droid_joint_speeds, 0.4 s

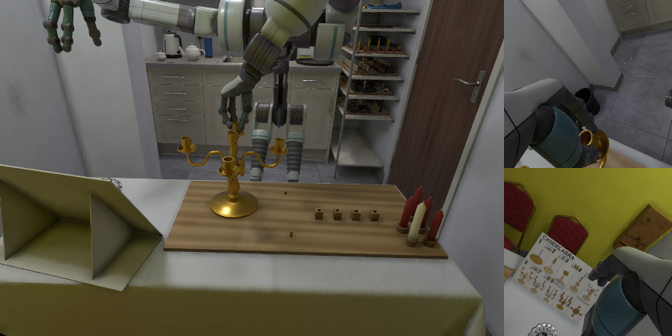R joints 32 97 14 114 89 -72 26, 605 -508 484, 0 0 -100, 100 0 0, 119, tips 21 -14 152, 30 130 154, 6 130 155. L joints 159 4 -146 118 20 28 62, 486 -100 239, 4 0 -100, 53 85 2, 17, tips 22 -39 152, 34 -75 154, 9 -77 154. Torso joints 456. Base. Camera 1419 96 565, -88 -14 -46, -16 99 1

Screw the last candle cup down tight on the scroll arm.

[0.00, 0.01, 0.00, 0.01, 0.00, 0.00, 0.01, 0.00, 0.000, 0.000, 0.000, 0.000, 0.000, 0.000, 0.000, 0.000, 0.000, -0.51, 0.08, 0.62, -0.47, -1.63, 1.23, -0.02, 0.98, 0.000, 0.000, 0.000, 0.000, 0.000, 0.000, 0.000, 0.000, 0.000, 0.000, 0.000, 0.000, 0.000]
